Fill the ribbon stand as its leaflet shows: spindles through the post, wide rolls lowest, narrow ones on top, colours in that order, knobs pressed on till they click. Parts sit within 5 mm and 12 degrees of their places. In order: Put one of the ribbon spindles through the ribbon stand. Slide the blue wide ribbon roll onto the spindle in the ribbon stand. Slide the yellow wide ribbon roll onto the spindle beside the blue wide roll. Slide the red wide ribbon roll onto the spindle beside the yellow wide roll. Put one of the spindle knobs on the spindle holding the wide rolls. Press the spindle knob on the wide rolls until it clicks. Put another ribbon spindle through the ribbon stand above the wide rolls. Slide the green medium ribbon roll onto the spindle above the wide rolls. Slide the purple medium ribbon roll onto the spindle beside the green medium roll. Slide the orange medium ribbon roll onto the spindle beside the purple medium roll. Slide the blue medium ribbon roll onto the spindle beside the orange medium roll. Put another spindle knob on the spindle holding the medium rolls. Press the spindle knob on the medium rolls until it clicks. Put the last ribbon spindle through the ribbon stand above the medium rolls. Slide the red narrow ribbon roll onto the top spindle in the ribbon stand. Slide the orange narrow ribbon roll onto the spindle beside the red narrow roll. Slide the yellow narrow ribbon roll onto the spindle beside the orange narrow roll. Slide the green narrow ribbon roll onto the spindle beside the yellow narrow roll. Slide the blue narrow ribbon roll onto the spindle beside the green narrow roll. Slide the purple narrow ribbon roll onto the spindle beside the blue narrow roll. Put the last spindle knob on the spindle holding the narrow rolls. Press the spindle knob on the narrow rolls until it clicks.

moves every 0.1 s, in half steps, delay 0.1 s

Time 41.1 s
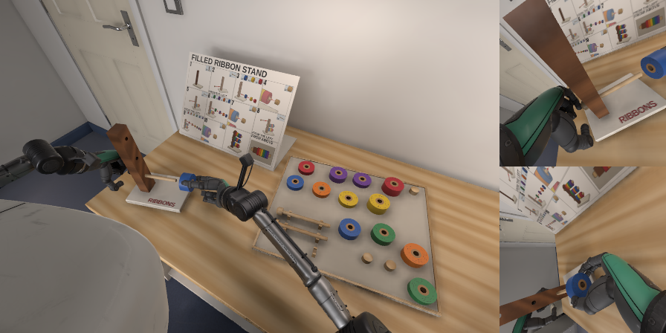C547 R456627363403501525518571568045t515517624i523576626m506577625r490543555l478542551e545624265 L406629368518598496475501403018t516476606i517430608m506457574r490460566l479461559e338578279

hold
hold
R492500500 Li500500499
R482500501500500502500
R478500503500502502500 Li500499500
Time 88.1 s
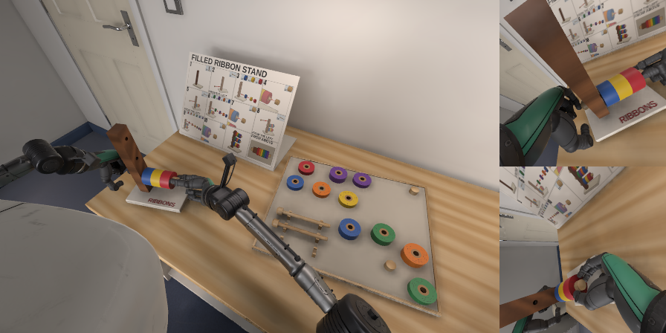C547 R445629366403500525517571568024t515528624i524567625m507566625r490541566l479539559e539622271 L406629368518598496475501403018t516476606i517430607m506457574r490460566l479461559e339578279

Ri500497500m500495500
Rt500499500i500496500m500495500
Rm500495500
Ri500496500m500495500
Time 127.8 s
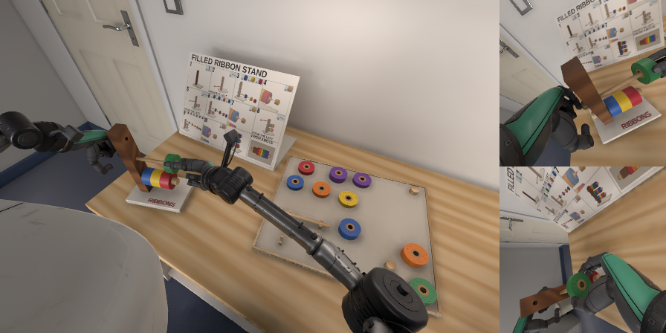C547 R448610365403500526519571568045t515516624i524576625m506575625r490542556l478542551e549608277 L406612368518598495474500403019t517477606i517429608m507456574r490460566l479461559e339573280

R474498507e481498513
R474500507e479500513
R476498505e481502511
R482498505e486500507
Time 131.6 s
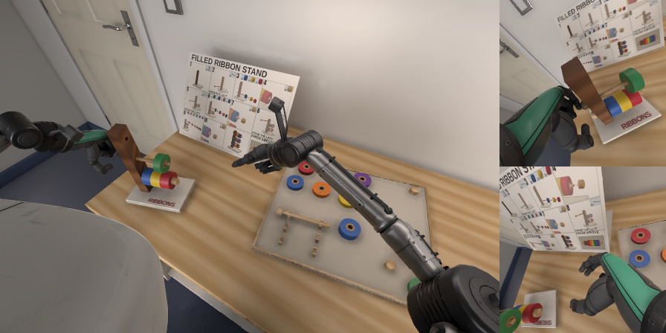C547 R496613369416554512543551574057t515511624i524583625m507583625r490540566l479539559e566588271 L406611368518598495474500403019t517477606i517430608m507456574r490460566l479461559e339572280

R596502513500490462500
R594504513500490462500
R594504513502490462500 Li500500499
R594504513502490462500e506474500 Li500499499
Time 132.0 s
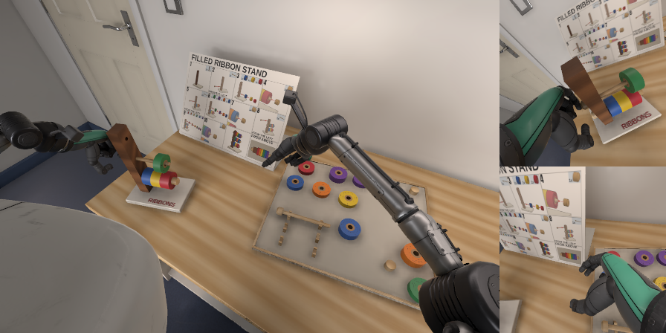C547 R518615371435576505550537578057t515511624i524583625m507583625r490540566l479539559e568583270 L406612368518598495474500403018t517477606i517430608m507456574r490460566l479461559e339573280

R594504513502490462500
R596502513502490460500
R594504513502490460500
R594504513502492462500
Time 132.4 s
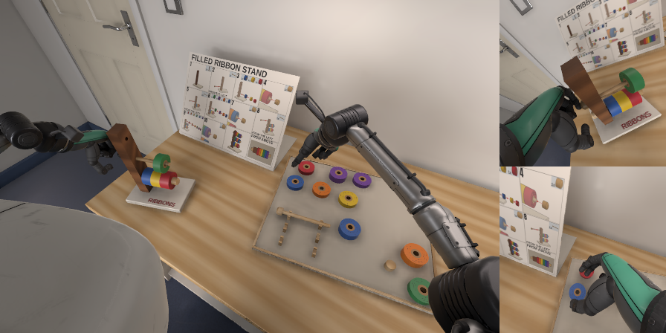C547 R538616374457590502552523582057t515511624i524583625m507583625r490540566l479539559e569579270 L406612368518598495474500403019t517477606i517429607m507456574r490460566l479461559e339573280

R592506510500492462500
R588508510500490464500
R580510510502490464500
R564520507502492468500e502494498
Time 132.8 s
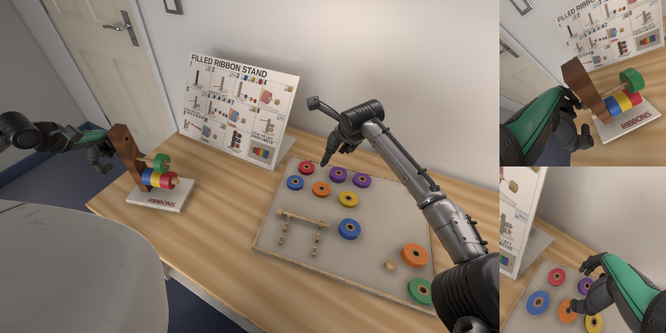C547 R555618375478598500551512585057t515511624i524583625m507583625r490540566l479539559e569578271 L406612368518598495474500403019t517477606i517429607m507456574r490460566l479461559e339573280

R542532504501494474500 Li500500501
R522540503501494482500
R508538500501496486500
R502526500 Li500501500
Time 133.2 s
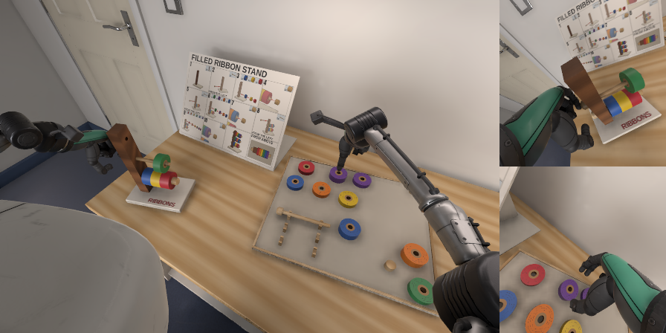C547 R566624377497600500547502588057t515511624i524583625m507583625r490540566l479539559e569579271 L406612368518598495474500403019t517477606i517429608m507456574r490460566l479461559e339573280

hold
R500502500
hold
hold
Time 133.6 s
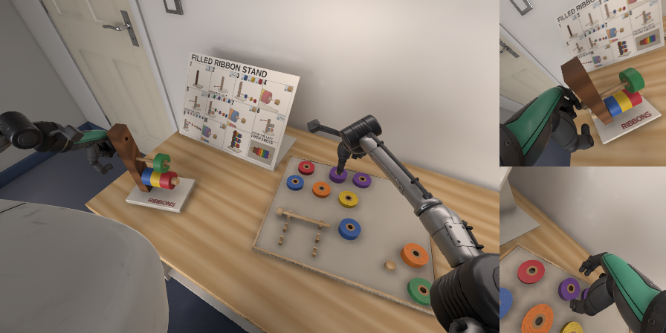C547 R566627377499600500547500588057t515511624i524583625m507583625r490540566l479539559e569579271 L406612368518598495474500403019t517477606i517430608m507456574r490460566l479461559e339573280

Li500500499
hold
hold
hold
R498516498
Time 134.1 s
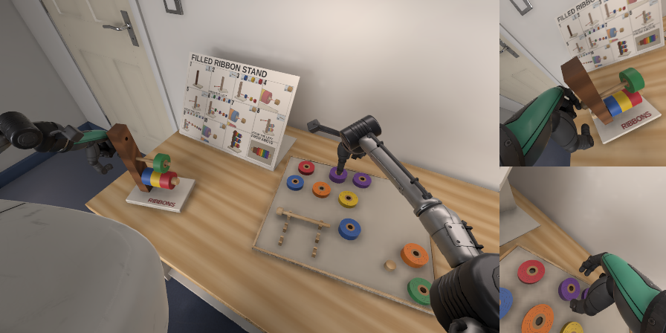C547 R566627377499600500547500588057t515511624i524583625m507583625r490540566l479539559e569579271 L406612368518598495474500403019t517477606i517430607m507456574r490460566l479461559e339573280

R498534498
R498548498500498500500
R498546500
R498538500
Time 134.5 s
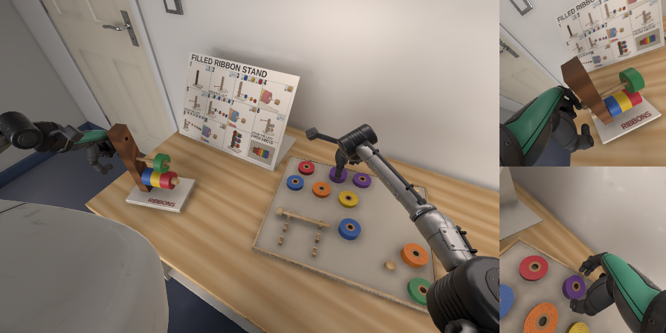C547 R565635376499600500546500589057t515511624i524583625m507583625r490540566l479539559e568583270 L406612368518598495474500403019t517477606i517430607m507456574r490460566l479461559e339573280

R500526500 Li500500501
R500512498
R500504498
hold
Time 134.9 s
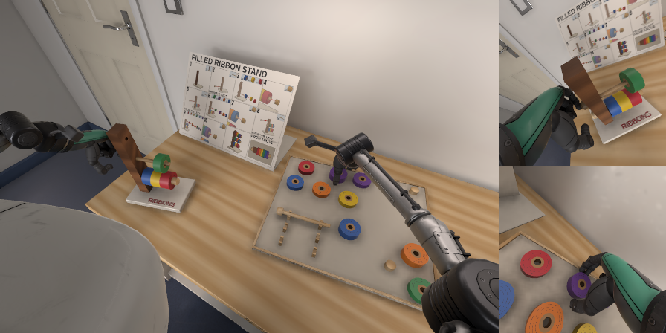C547 R565639376500600500546500589057t515511624i524583625m507583625r490540566l479539559e568584270 L406612368518598495474500403019t517477606i517430608m507456574r490460566l479461559e339573280

hold
Rt500505500i500495500m500495500
hold
Rt500505500i500495500m500495500
Rt500504500i500495500m500495500 Li500500499
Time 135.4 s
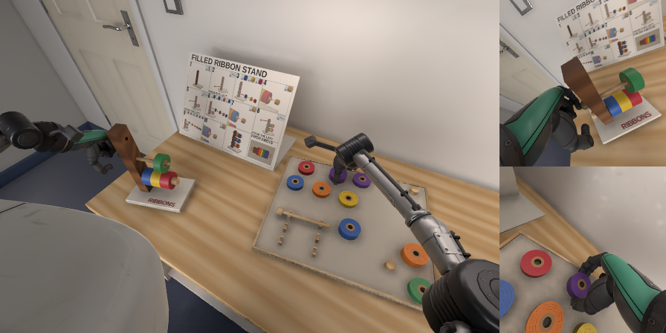C547 R565639376500600500546500589049t515514625i524578625m507578625r490540566l479539559e568584270 L406612368518598495474500403019t517477606i517430608m507456574r490460566l479461559e339573280

Rt500502500i500499500m500499500
Rt501509499i499497500m500497499r500500498l500500499
Rt501516497i499494499m500494498r500500497l500500497
Rt501517497i499492499m500492498r500500497l501500497
R500488500500500502500t501518497i499490498m499490498r500500497l501501497
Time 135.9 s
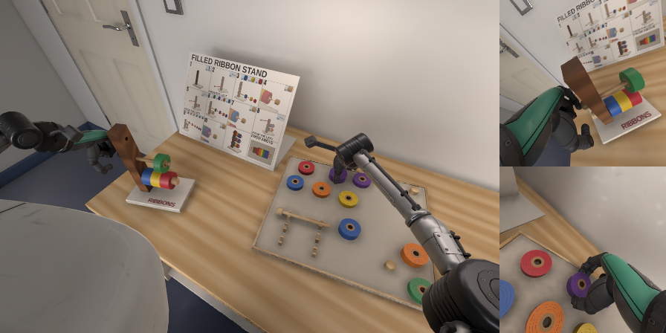C547 R565639376500600500546500589045t515517624i524577626m507577625r490540563l479539557e568584270 L406612368518598495474500403019t517477606i517430607m507456574r490460566l479461559e339573280

R502466500500502506500r500500497
R496438500501504512500r500500497l500500498e506474498
R484420497501508520500m500491498r500500497l500500498 Li500500501
R460424494499508528500
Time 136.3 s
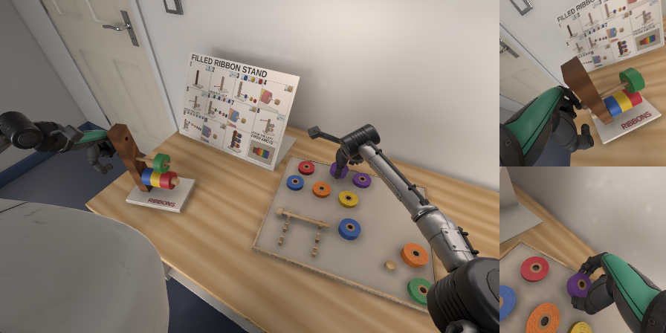C547 R565631376494600501548502588045t515517624i524576625m506576625r490540560l479540554e569582270 L406612368518598495474500403019t517477606i517430607m507456574r490460566l479461559e339573280

R432452489498510536500r500501497l500501498
R412478488498510538500
R407488485498510540500
R404488487498510540500r499501499l500501499e500506500
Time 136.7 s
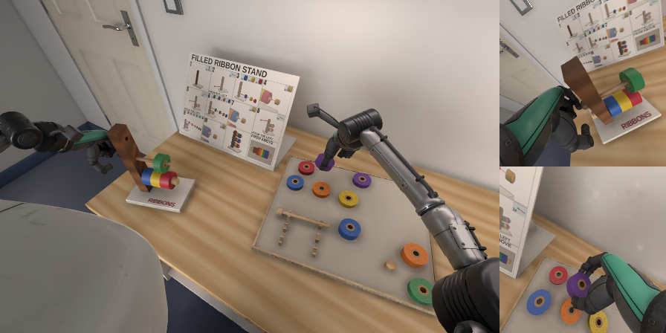C547 R550622374470596501552515584045t515517624i524576625m506576625r490541557l478541552e569580270 L406612368518598495474500403019t517477606i517429608m507456574r490460566l479461559e339573280

R405488485498512540500
R403488485498512540500
R403488485498510540500 Li500500499
R404488487500510540500
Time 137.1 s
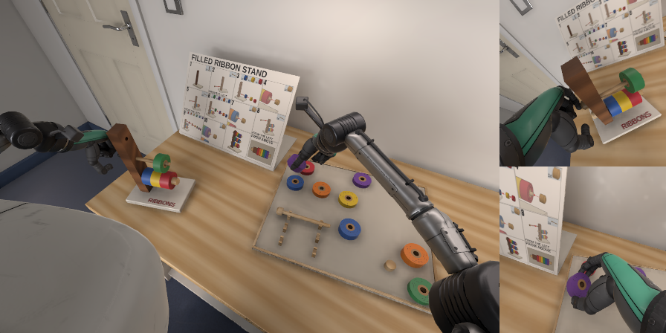C547 R529619372446584504552530580045t515517624i524576625m506576625r490542556l478542551e569582269 L406612368518598495474500403019t517477606i517430608m507456574r490460566l479461559e339573280

R405490485500510540500
R405490485498510540500e496518500
R403490485498510540500e494516502
R403492485498510540500
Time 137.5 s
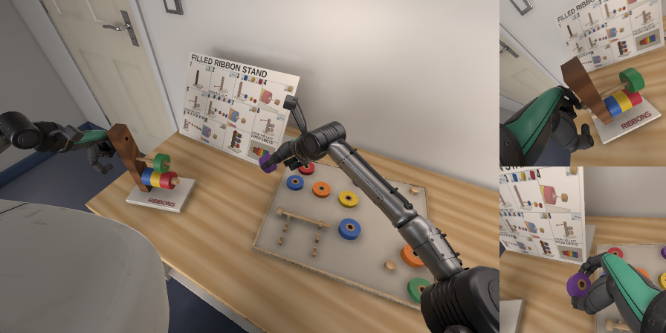C547 R507616369424564509547546575045t515517624i524576625m506576625r490542556l478542551e568587270 L406612368518598495474500403019t517477606i517429607m507456574r490460566l479461559e339573280

R403490483500510540500
R403492483500510540500
R403490483500510540500 Li500500501
R401490485498510540500e482528507
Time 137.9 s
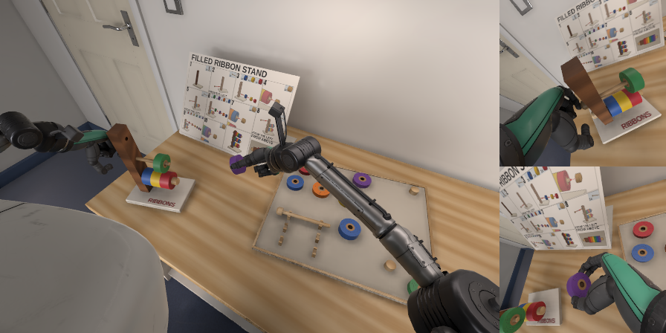C547 R486613367410541515539558572045t515517624i524576625m506576625r490542556l478542551e566593270 L406612368518598495474500403019t517477606i517429607m507456574r490460566l479461559e339573280

R401490485498510540500e477530511
R403490485498510538500e473534511
R409492484500510536500e471540511
R419490486500510532500e470536509
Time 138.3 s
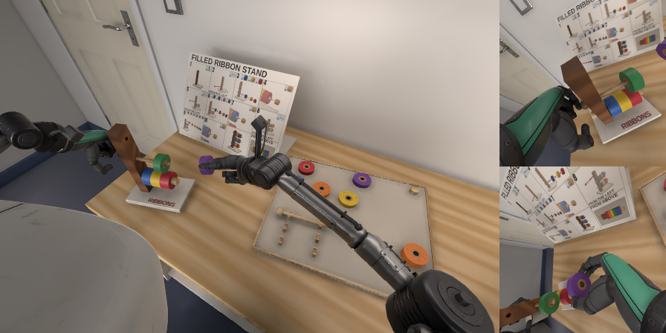C547 R467611365404517522527567569045t515517624i524576625m506576625r490542556l478542551e560599273 L406612368518598495474500403019t517477606i517429608m507456574r490460566l479461559e339573280

R430494489499508528500e470534509
R444494495499506520500t500518497r500501499
R458498500499502512500 Li500500499
R474498503502502506500
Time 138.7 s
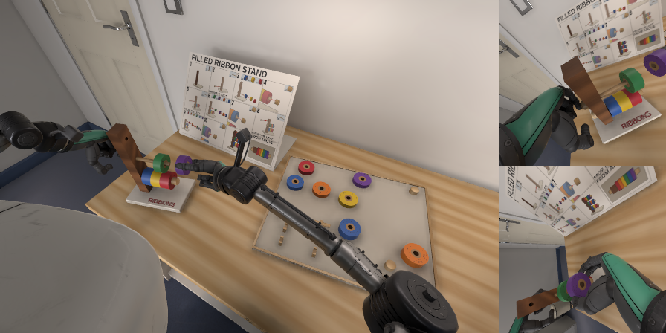C547 R455610364403503526520571568045t514517624i524576625m506576625r490543556l478542551e554605275 L406612368518598495474500403019t517477606i517429608m507456574r490460566l479461559e339573280

R488500501
hold
hold
hold
hold
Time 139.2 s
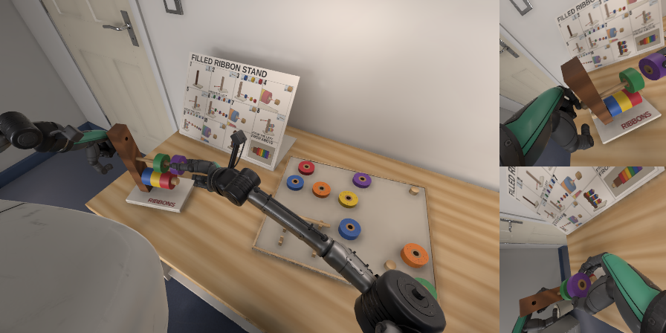C547 R453610364404501527520571568045t514517624i524576625m506576625r490543556l478542551e553606275 L406612368518598495474500403019t517477606i517429607m507456574r490460566l479461559e339573280

R496502502500498502500
R490504504
R486504503500498504500 Li500500501
R486504503502500504500
R490504504
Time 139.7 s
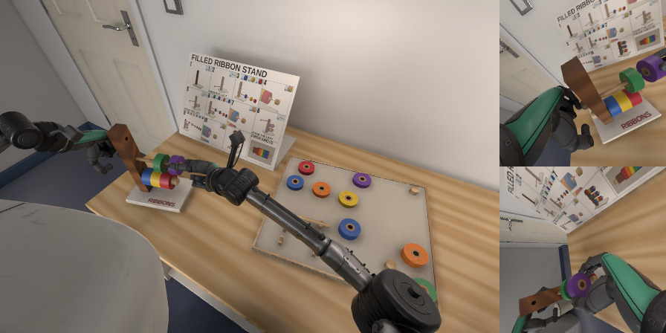C547 R451610365403500526518571568045t514517624i524576625m506576625r490543556l478542551e552607276 L406612368518598495474500403019t517477606i517429607m507456574r490460566l479461559e339573280

R490500502
R490498502
R488498501
R480498505t502518497 Li500500499
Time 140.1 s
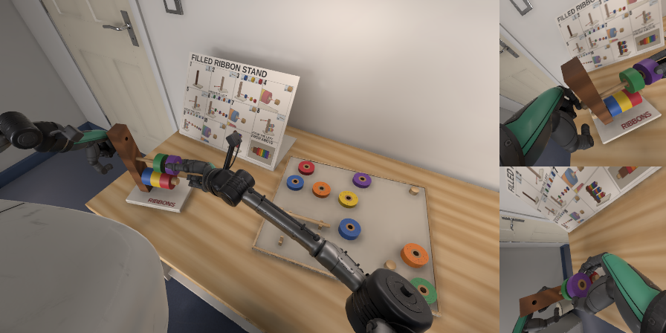C547 R449611365403499526517571569045t514517624i524576625m506576625r490543556l478542551e550608276 L406612368518598495474500403019t517477606i517429608m507456574r490460566l479461559e339573280

R470498507
R466498508e475496519
R470498507e477494517
R482498505e486496509
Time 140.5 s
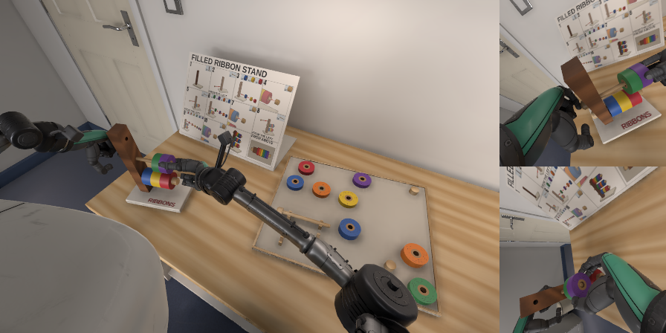C547 R443611367403499526517571569045t514517624i524576625m506576625r490543556l478542551e545608280 L406612368518598495474500403019t517477606i517429607m507456574r490460566l479461559e339573280

Re494502504
hold
hold
Li500501501
